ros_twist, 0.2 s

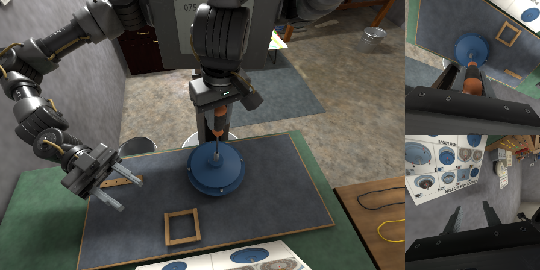R 601 -167 275, 47 88 -6, -88 47 0, 46. L 433 17 306, -1 0 -100, 42 -91 0, 29. Base. Camera 736 9 672, -58 -6 -81, -5 100 -4

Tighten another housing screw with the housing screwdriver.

right_twist: {linear: {x: 0.000, y: 0.000, z: 0.000}, angular: {x: 0.00, y: 0.00, z: 0.00}}
right_gripper: {position: 0.046}
left_twist: {linear: {x: 0.079, y: 0.017, z: -0.060}, angular: {x: 0.00, y: 0.01, z: 2.01}}
left_gripper: {position: 0.000}
cmd_vel: {linear: {x: 0.000, y: 0.000}, angular: {z: 0.00}}
